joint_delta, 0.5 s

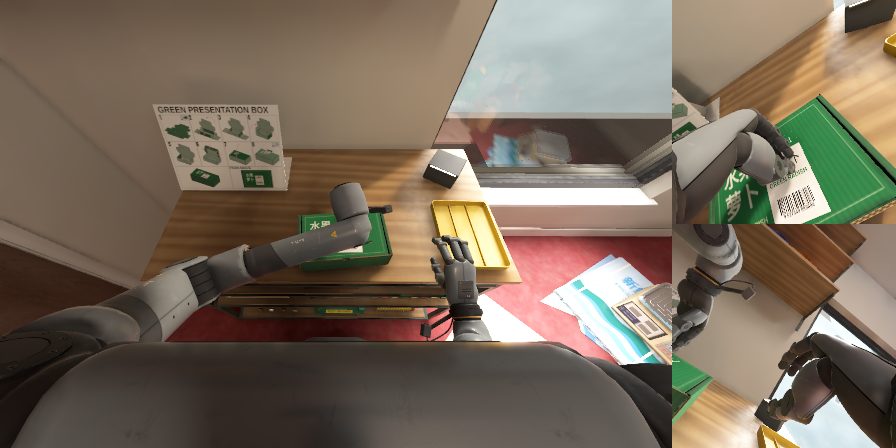R joints -35 70 -39 135 82 64 -51, 363 -262 959, 87 4 -49, 49 0 87, 47, tips 17 15 124, 26 78 125, 6 79 125, -15 79 121. L joints 33 20 -63 103 15 -89 80, 473 -52 897, -22 -10 -97, -97 -9 23, 3, tips 17 -37 124, 24 -55 124, 6 -57 124, -13 -57 121. Torso joints 749. Base. Head 0 58. Camera 117 0 1490, 53 0 -85, 0 -100 0

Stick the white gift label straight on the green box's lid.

R501500501500502499499501t500500500i500500500m500500500r500500500 L522492517453520524478505t500501500i501493502m500497501r500500500 B500500500 E501500
